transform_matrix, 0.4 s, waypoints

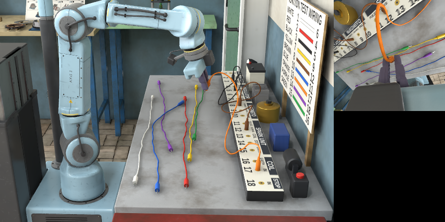R 467 -48 172, 31 8 -95, -30 -94 -18, 10. Base. Camera 412 -1302 597, -5 92 -38, 100 4 -1
matrix: 0.902 -0.299 0.312 0.467 -0.340 -0.937 0.083 -0.048 0.268 -0.181 -0.946 0.172; gripper: 0.010
base: 0.000 0.000 0.000

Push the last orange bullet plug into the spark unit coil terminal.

matrix: 0.847 -0.131 0.515 0.506 -0.161 -0.987 0.013 -0.096 0.507 -0.094 -0.857 0.158; gripper: 0.000
